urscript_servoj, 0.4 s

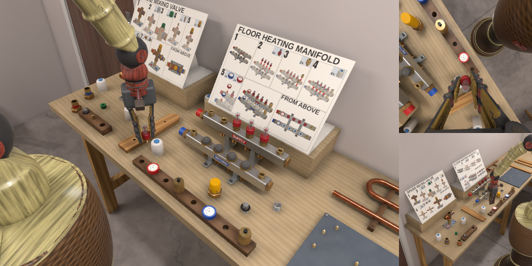R joints 18 -1 37 117 0 27 -55, 404 -121 141, 1 0 -100, -60 80 -1, 25. Torso joints 312. Base. Camera -201 -558 760, 70 29 -65, 38 -92 0
servoj([0.3184, -0.0256, 0.6443, 2.0353, 0.0061, 0.4722, -0.9683])
rq_move(207)
set_torso([0.312])
set_base([0.000, 0.000, 0.0000])

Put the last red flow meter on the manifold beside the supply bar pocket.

servoj([0.4300, 0.1205, 0.5393, 1.8008, 0.0042, 0.6705, -1.7654])
rq_move(255)
